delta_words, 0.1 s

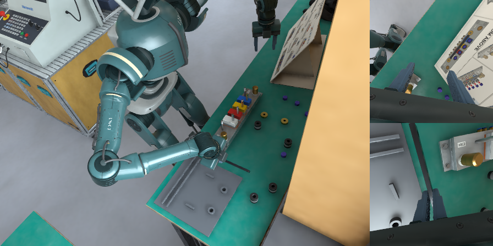R -21 900 553, 20 93 30, 51 -36 78, 7. L 223 794 1041, 0 100 0, 100 0 -8, 64. Base. Camera 961, -13 76 63, 99 17 0

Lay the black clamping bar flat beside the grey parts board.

R right 24 down 16 away 12 tipaway 9 tipright 7 close 7 L right 0 B500500500
